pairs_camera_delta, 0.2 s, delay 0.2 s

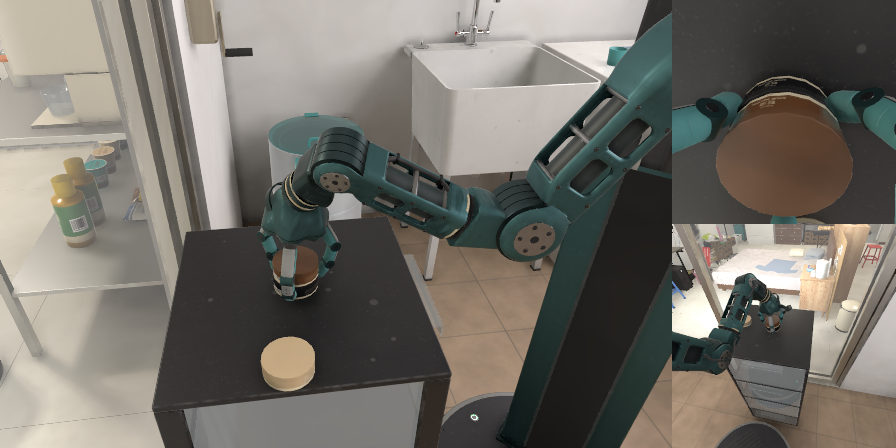R -64 80 783, -6 80 59, 79 40 -46, 61, tips 0 -38 152, 34 20 152, -34 20 152. Camera 535, 0 -83 -56

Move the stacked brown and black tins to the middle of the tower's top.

position x=+0 y=+4 z=+2 rotation rx=-0.1 ry=+0.1 rz=-0.1 grip=-15 thumb thumb_x=+0 thumb_y=+21 thumb_z=-7 index index_x=-28 index_y=-16 index_z=-11 middle middle_x=+28 middle_y=-16 middle_z=-12
